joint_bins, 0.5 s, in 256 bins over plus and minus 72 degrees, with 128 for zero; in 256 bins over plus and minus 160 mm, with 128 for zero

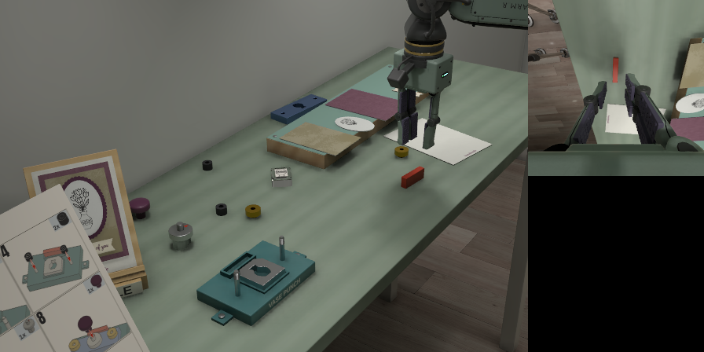R joints 80 99 -79 115 -77 96 -50, 632 -157 90, 0 0 -100, 100 -6 0, 30. Torso joints 587. Base. Camera 65 882 660, 58 -65 -48, -76 -65 -4

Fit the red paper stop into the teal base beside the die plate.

128 127 126 129 126 127 129 64 128 128 128 128
